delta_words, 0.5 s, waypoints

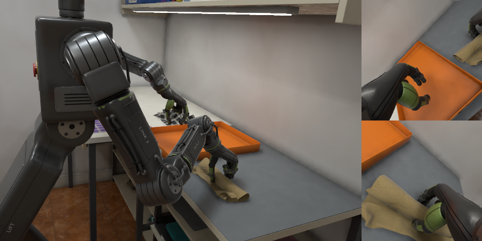R 179 502 962, 2 100 -1, 93 -1 38, 38, tips 14 13 125, 24 66 126, 7 67 127, -10 40 66, -21 40 59. L 8 387 1200, -1 100 0, -97 0 -25, 30, tips 15 -24 124, 24 -69 125, 7 -69 125, -10 -40 66, -21 -39 59. Base. Camera 1318, 2 30 95, 100 -7 0

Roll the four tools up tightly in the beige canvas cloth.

R left 1 down 1 close 15t501514498i499492498m499492497r500500497l500500498 L close 1t500500500i500499500r500500500l500500500 B500500500
